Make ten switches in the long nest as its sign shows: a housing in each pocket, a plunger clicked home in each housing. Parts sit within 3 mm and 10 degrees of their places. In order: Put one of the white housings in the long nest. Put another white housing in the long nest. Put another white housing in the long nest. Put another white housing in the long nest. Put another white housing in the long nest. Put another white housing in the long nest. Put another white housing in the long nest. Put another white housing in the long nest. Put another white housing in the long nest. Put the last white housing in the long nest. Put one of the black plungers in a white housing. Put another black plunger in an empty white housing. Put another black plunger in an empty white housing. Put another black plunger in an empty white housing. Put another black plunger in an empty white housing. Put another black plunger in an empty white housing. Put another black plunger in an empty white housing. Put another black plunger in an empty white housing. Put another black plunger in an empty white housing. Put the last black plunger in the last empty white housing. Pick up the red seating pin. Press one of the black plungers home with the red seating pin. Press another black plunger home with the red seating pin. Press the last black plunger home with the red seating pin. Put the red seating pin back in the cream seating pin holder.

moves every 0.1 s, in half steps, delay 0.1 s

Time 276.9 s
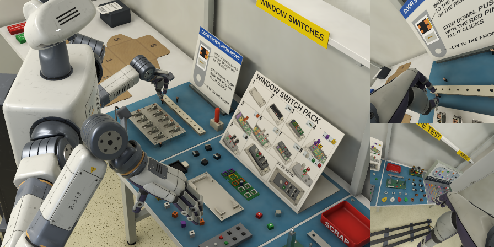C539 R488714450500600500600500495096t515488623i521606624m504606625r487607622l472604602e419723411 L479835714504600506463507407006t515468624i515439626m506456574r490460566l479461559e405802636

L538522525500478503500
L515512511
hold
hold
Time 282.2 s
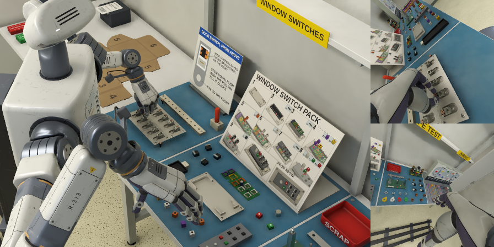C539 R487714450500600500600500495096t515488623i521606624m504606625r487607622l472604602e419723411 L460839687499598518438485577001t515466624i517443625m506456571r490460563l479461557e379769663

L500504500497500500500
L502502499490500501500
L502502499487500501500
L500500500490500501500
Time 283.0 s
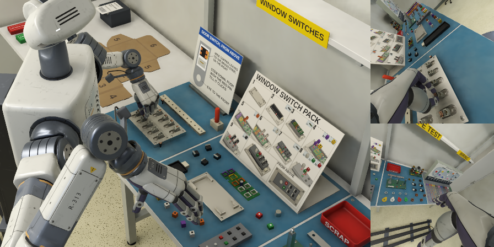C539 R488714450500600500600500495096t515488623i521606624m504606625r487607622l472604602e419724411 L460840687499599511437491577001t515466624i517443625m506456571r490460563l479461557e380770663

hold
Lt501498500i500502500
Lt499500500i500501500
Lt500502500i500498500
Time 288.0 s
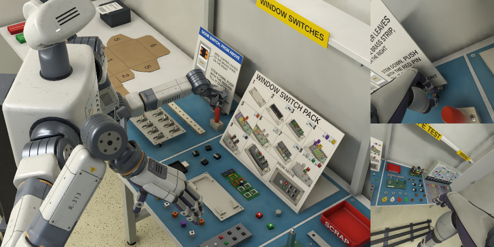C539 R488714450500600500600500495096t515488623i521606624m504606625r487607622l472604602e419723411 L529844700504600505441506419002t515466624i516442626m506456574r490460566l478461559e437801643

Lt500498499i501503499
Lt500497499i500504498m500500499r500500499l501500499
L497490500500504500500m500500498r500499498l501500498
L493472498500508500500m500500497
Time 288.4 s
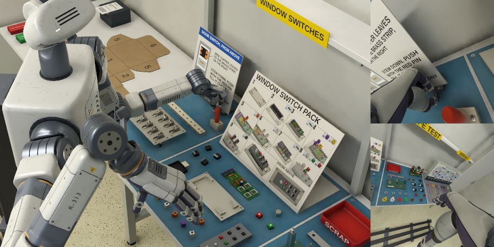C539 R487714450500600500600500495096t515488623i521606624m504606625r487607622l472604602e419723411 L529844700504600505441506419000t515465625i516444626m506456574r490460566l478461559e437801643

L482450497500526500500t500497499r500499498
L465440491500548500500
L448448487500572500500
L439470482498588501500
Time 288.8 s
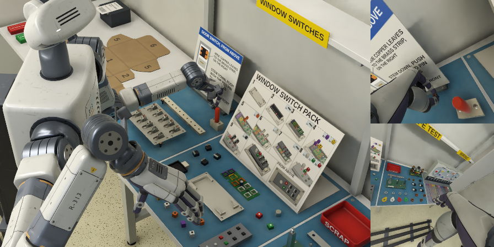C539 R488715450500600500600500495096t515488623i521606624m504606625r487607622l472604602e419723411 L526836699504600504429506430000t515465624i516444625m506456571r490459563l479461557e430799648

L433490481498596501500
L433498481497600500500e418422577
L433500481497600500500e443430563
L433498481497600500500e470444548
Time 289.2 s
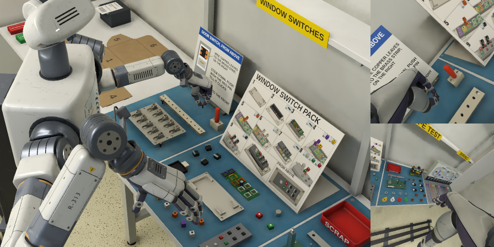C539 R487714450500600500600500495096t515488623i521606624m504606625r487607622l472604602e419724411 L513832694505600501401505485000t515465624i516444625m506456571r490459563l479461557e410787664

L433500481497600500500
L433498481497600500500
L433500481497600500500
L433500481497600500500
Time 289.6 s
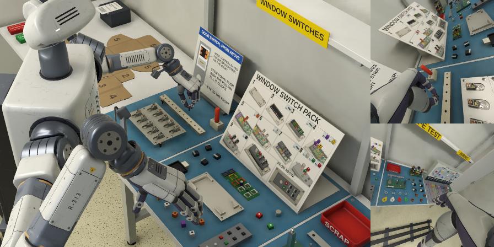C539 R487714450500600500600500495096t515488623i521606624m504606625r487607622l472604602e419724411 L502832691505600498410505542000t515465624i516444625m506456571r490459563l479461557e407777672

L435500480497600500500
L435500480498600501500
L433500481498598501500
L432500480498600501500
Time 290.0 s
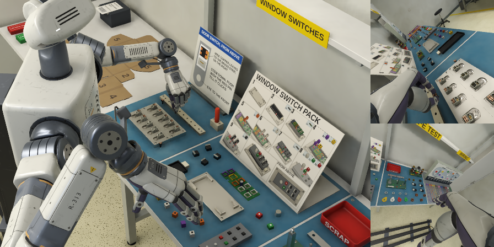C539 R488714450500600500600500495096t515488623i521606624m504606625r487607622l472604602e419724411 L488832686502600495464506593000t515465624i516444625m506456571r490459563l479461557e411772677

L433500481498600501500
L433500481500600503500e513442534
L436502481500594503500e513432536
L443504483500582503500e515426535
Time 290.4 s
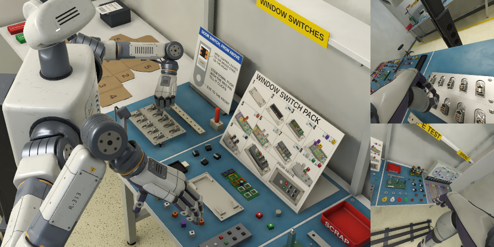C539 R488715450500600500600500495096t515488623i521606624m504606625r487607622l472604602e419724411 L475832682498600495530506595000t515465624i516444625m506456571r490459563l479461557e414764682

L457510487498560501500e514452522
L475516493500538500500
L489518496500516500500
hold
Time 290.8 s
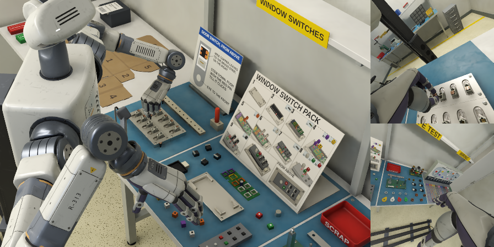C539 R488715450500600500600500495096t515488623i521606624m504606625r487607622l472604602e419724411 L466833679495600496566506574000t515465624i516444625m506456571r490459563l479461557e416754687

hold
L500500500500500500500
hold
L500500500497502500500
L498508501490508495500
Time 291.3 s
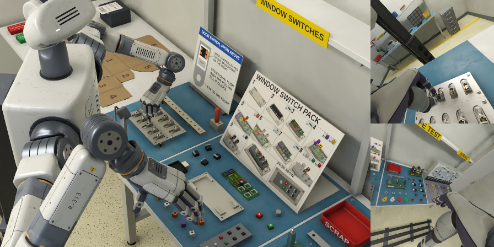C539 R488714450500600500600500495096t515488623i521606624m504606625r487607622l472604602e419723411 L465835679495600496570506572000t515465624i516444625m506456571r490459563l479461557e416754687

L498516504482512492500
L500520503478510493500
L501520502479504497500
L501516502486500499500
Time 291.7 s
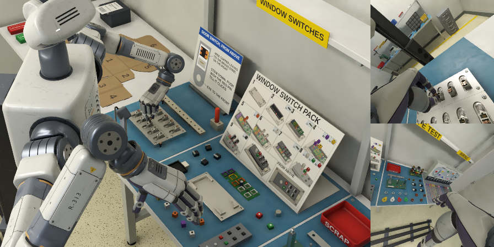C539 R487714450500600500600500495096t515488623i521606624m504606625r487607622l472604602e419724411 L465838679499599486574510566000t515465624i516444625m506456571r490459563l479461557e417757686

hold
L500504503504500499500
L500502500511500498500
L499500498521500497500
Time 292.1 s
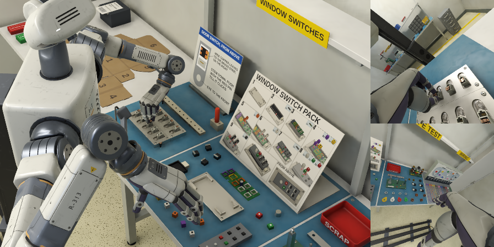C539 R488714450500600500600500495096t515488623i521606624m504606625r487607622l472604602e419724411 L465840679500598481574513566000t515465624i516444625m506456571r490459563l479461557e418759685

L499500496526500496500
L499500496523500496500
L499500496514500498500
L500500500507500499500
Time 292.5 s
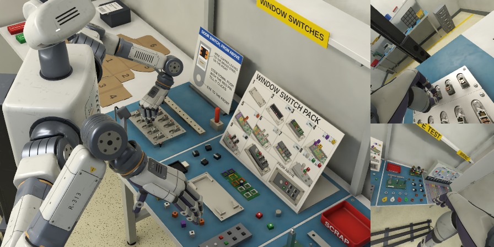C539 R488714450500600500600500495096t515488623i521606624m504606625r487607622l472604602e419724411 L465840679501600494574503567000t515465624i516444625m506456571r490459563l479461557e415756686

L500500500
hold
hold
Lt501498499i500502499r500500499l500500499
Lt500499500i500501500l500500499
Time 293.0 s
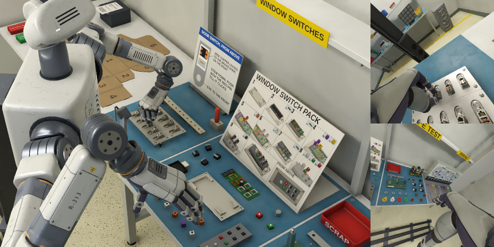C539 R488714450500600500600500495096t515488623i521606624m504606625r487607622l472604602e419724411 L465840679502600499574499567000t515465624i516444625m506456571r490459563l479461557e415755686

Lt500501500i500499500r500500501l500500501
Lt500503500i500497500r500500501l500500501
Lt500505500i500495500
Lt500505500i499494500m500500502r500500501l500500501
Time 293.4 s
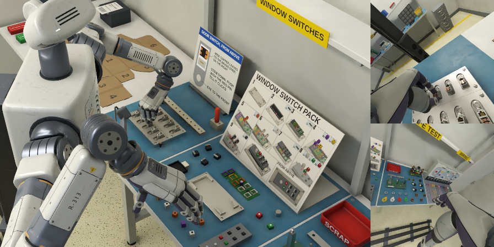C539 R488714450500600500600500495096t515488623i521606624m504606625r487607622l472604602e419724411 L465840679502600499574499567002t515466624i516443625m506456571r490459564l479461557e415755686

Lt500502500r500500502
Lm500500502l500500502
Lm500500502r500501501
hold
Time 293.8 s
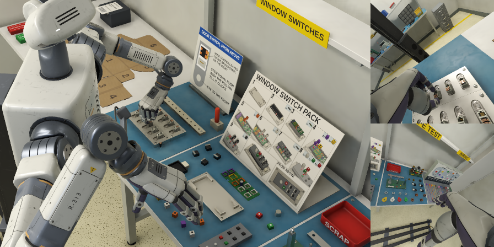C539 R488714450500600500600500495096t515488623i521606624m504606625r487607622l472604602e419724411 L465840679502600499574499567008t515470624i515437625m506456574r490460566l478461559e415755686

L500498500
L500488500500498500500
L500480497500492500500
L503478492500474500500r500500501
L505486485498452501500
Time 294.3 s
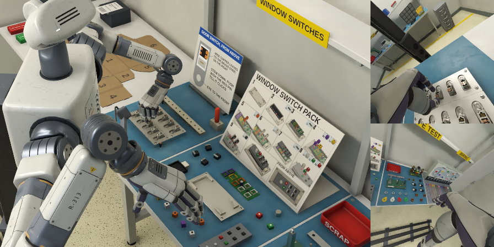C539 R488714450500600500600500495096t515488623i521606624m504606625r487607622l472604602e419724411 L465837679502600499572499570008t515470624i515437625m506456574r490460566l478461559e414755687

L507494478498430501500e457520484
L509498474498414501500e441528475
L509500471498404501500e431532467
L509500471498402501500
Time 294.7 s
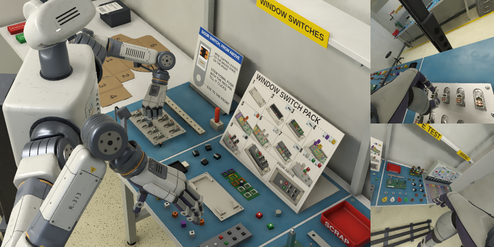C539 R488714450500600500600500495096t515488623i521606624m504606625r487607622l472604602e419724411 L467836674501600499530500595008t515470624i515437625m506456574r490460566l478461560e406758684

L509500471498404501500
L509500471497404500500
L511500470497404500500
L511500470497404500500
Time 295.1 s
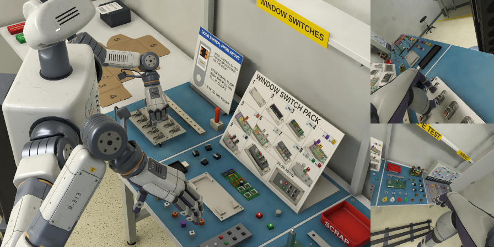C539 R488714450500600500600500495096t515488623i521606624m504606625r487607622l472604602e419724411 L469836668501600499464502593008t515470624i515437625m506456574r490460566l478461560e391765674

L508500469499404498500
L508500469499402498500
L509500468499402498500
L511500470497404497500
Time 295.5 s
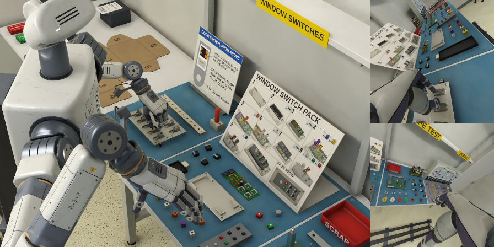C539 R487714450500600500600500495096t515488623i521606624m504606625r487607622l472604602e419724411 L471836663502600499414503551008t515470624i515437625m506456574r490460566l478461560e376770659

L511500470499404496500e466568363
L511500470500404497500e487582342
L511502467499406498500e505572350
L509506471500414500500e516552378
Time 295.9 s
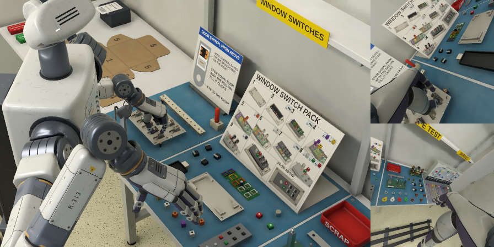C539 R487714450500600500600500495096t515488623i521606624m504606625r487607622l472604602e419723411 L473836658505600500400505496008t515470624i515437625m506456574r490460566l478461560e369782634

L509512479502434499500e518536410
L506516489502456499500e515524442
L502512496500478500500e510512472
Le505504490
